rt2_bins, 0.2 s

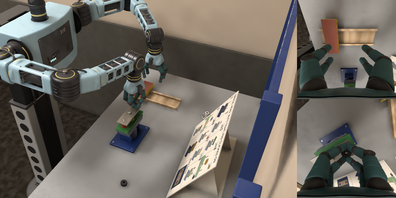R 452 45 161, 0 0 -100, 48 88 0, 0, tips 19 -4 130, 19 6 131, -19 5 130, -19 -6 131. L 435 288 150, 0 0 -100, 100 -1 0, 70, tips 19 43 131, 19 -43 131, -19 -43 131, -19 43 131. Base. Camera 942 -877 1035, -32 71 -63, 90 43 1

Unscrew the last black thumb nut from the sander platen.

0 128 128 128 128 128 128 255 127 126 129 128 131 131 128 132 131 128 124 131 128 128 128 128 128 128 94 128 128 128 128 128 128 128 128 128 128 128 128 128 128 128
